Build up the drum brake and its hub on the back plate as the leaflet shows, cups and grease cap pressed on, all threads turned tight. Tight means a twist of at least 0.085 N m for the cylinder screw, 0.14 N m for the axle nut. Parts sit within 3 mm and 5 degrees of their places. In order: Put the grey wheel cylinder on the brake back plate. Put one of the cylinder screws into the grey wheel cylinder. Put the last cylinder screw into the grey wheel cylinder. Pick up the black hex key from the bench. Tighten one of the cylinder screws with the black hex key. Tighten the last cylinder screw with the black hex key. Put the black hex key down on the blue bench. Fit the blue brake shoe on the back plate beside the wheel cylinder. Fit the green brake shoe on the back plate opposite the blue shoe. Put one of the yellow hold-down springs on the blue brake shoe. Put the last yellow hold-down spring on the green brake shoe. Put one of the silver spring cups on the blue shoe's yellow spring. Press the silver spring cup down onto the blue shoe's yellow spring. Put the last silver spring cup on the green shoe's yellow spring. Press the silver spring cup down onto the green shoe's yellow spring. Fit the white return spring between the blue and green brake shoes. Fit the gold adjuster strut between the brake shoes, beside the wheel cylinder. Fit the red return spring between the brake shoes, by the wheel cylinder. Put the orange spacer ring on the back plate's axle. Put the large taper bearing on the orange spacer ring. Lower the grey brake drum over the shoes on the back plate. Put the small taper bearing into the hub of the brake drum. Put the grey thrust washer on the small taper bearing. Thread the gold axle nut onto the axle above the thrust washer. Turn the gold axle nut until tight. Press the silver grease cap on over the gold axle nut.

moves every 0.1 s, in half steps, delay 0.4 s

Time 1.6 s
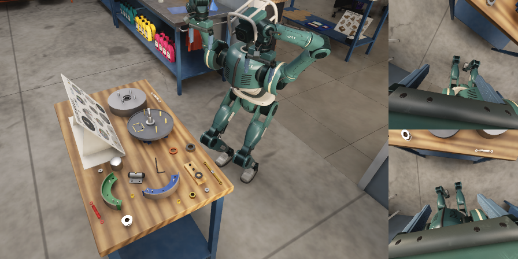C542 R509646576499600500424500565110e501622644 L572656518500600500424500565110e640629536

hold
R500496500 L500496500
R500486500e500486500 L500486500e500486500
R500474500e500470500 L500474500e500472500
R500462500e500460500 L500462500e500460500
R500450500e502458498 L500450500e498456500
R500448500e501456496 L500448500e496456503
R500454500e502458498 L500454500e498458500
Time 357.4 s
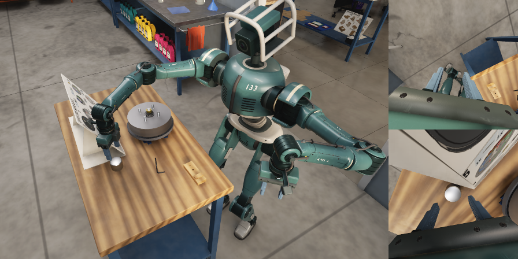C542 R414713453500600500519500598070e446654520 L565687382500600500403500526047e635655395

R500524500
hold
hold
R500500500500500500460
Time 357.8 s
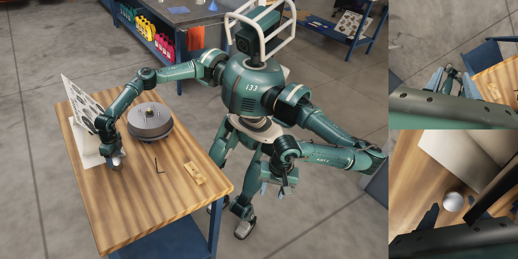C542 R414726452500600500519499598070e447661519 L565687382500600500403500526047e635655395

R500500500500500500460
R500500500500500500460
R500500500500500500460
R500500500500500500490
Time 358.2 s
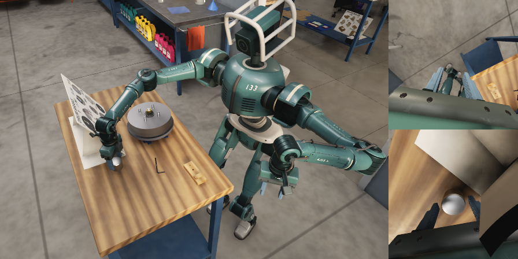C542 R414728452500600500519500598070e447662519 L565687382500600500403500526047e635655395

R500500500500500500490
R500500500500500500490
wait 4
R504474501500496500500
R509446506500492500500
R526426518500484500500e488456537
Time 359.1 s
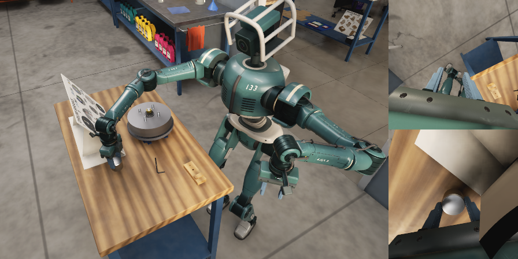C542 R414728452500600500519500598052e447662519 L565687382500600500403500526047e635655395

R546422530500480500500e486450557
R562426541500478500500
R570436548500476500500
R568440559502478498500
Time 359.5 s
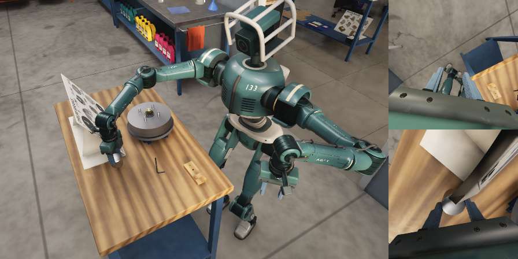C542 R415720453500600500515500599052e446659520 L564687382500600500403500526047e635655395

R561444568502478498500
R553448580500478498500
R544452587500476498500
R533454594502476498500
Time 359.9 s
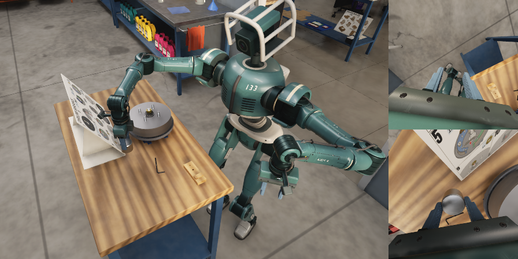C542 R428705462499600500498500600052e443650534 L565687382500600500403500526047e635656395

R526458595502476500500
R520460600502476500500e523498591
R516466601502476500500
R514474601502474500500
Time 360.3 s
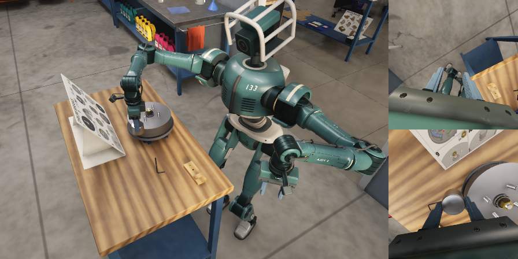C542 R439694480499600499481501598052e443647553 L565687382500600500403500526047e635655395

R513488595502472498500
R511510569500478498500
R505526540500486500500
R503522518502492500500
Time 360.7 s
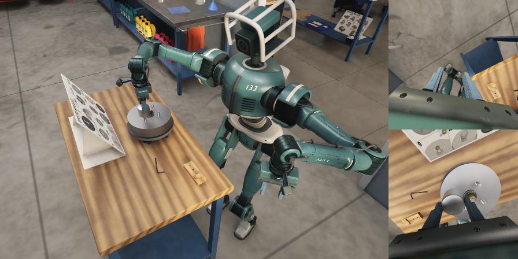C542 R443687501498600500464500593052e448647572 L565687382500600500403500526047e635656395

hold
hold
hold
hold
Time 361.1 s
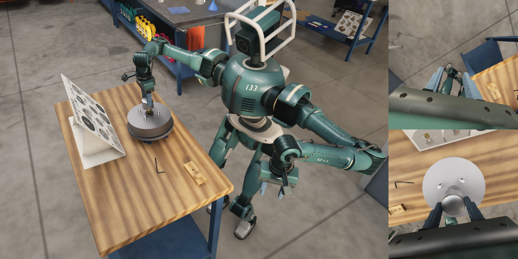C542 R445689514499600500451500587052e454652586 L565687382500600500403500526047e635656395

R498508500
R498516500
R500522500
R500524500
R500536500
R500544500
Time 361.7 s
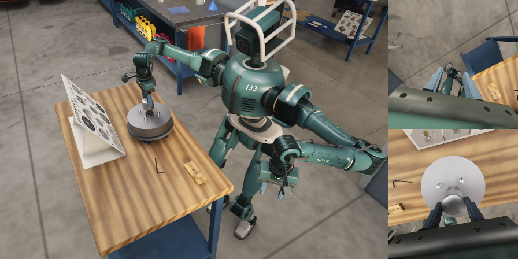C542 R445690514499600500450499587052e454653587 L565687382500600500403500526047e635656395

R500534500
R500518500
R500512500
R500514500
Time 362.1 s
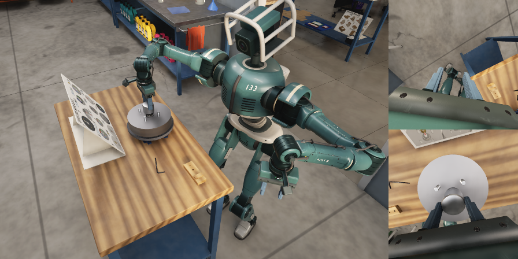C542 R445696514499600500450499587052e455654587 L565687382500600500403500526047e635656395

R500518500
R498522502
hold
hold
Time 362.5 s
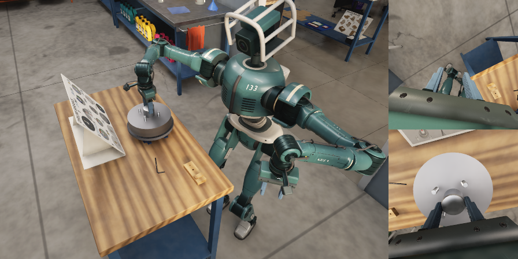C542 R445701514499600500450499587052e455655588 L565687382500600500403500526047e635656395

hold
R500508502
R498498502
R500494502
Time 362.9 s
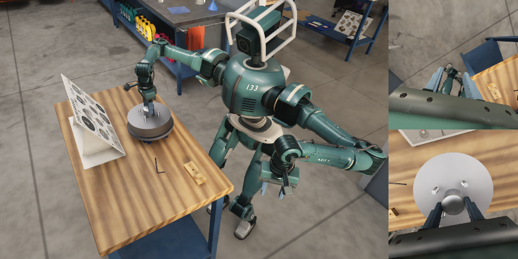C542 R445701514499600500450499587052e455655588 L565687382500600500403500526047e635656395

hold
hold
hold
R498494500500500500510
R498494500500500500509
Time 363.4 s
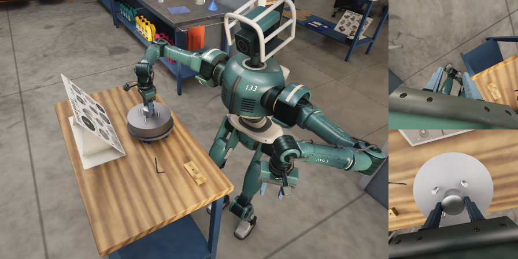C542 R445701514499600500450500587052e455656588 L564687382500600500403500526047e635656395

hold
hold
R500496502
R501476504
R498454513500500500505
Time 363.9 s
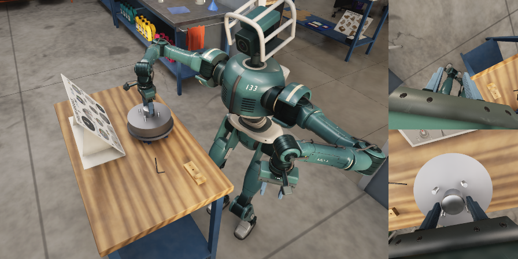C542 R445700514499600500450500587061e455655588 L565687382500600500403500526047e635656395

R493448540
R487452574500500500510
R483460595
R483466599500500498505
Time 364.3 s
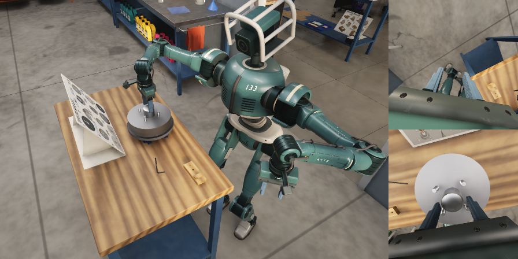C542 R445697515499600500450500587061e455655588 L564687382500600500403500526047e635656395

R485476586
R485480576
R488484565e534506530
R490486557e532492529
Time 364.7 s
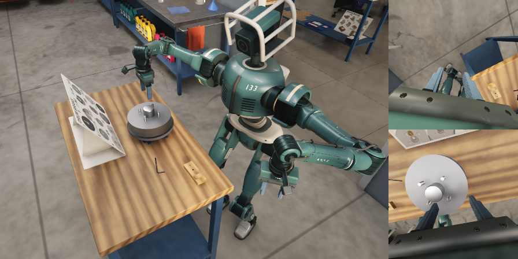C542 R442687531499600499450500587077e462657597 L565687382500600500403500526047e635656395

R492488544e527488524
R496494523502500502503e512494510
R497498507e501496504
hold
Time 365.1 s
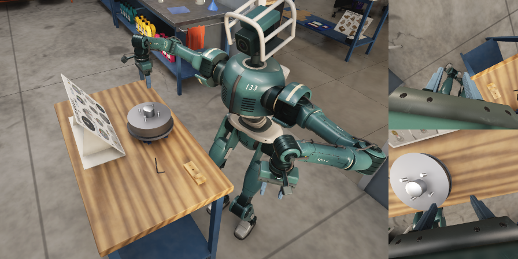C542 R439683547500600499450501587078e471661605 L564687382500600500403500526047e635655395

hold
hold
hold
hold
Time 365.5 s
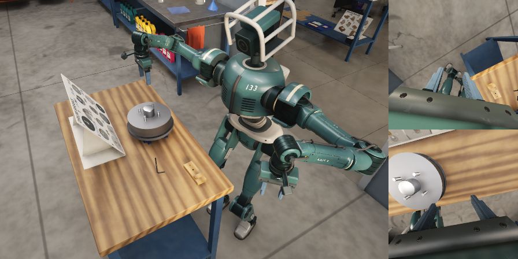C542 R438681551499600500450500587081e475659608 L565687382500600500403500526047e635656395

hold
hold
hold
hold
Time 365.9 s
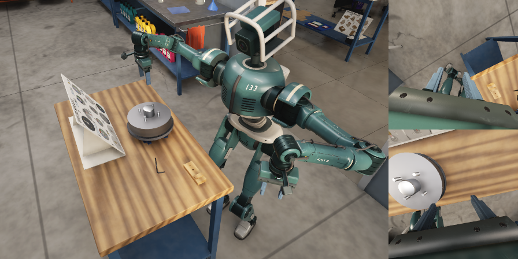C542 R438681551499600500450500587081e475659608 L565687382500600500403500526047e635656395

hold
hold
hold
hold
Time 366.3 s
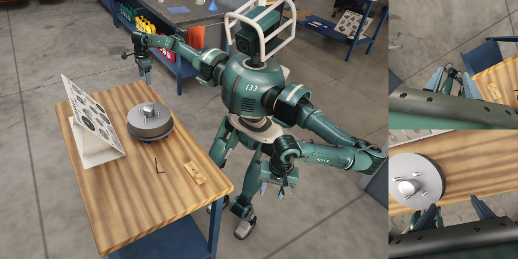C542 R438681551499600500450500587081e475659608 L565687382500600500403500526047e635656395

done
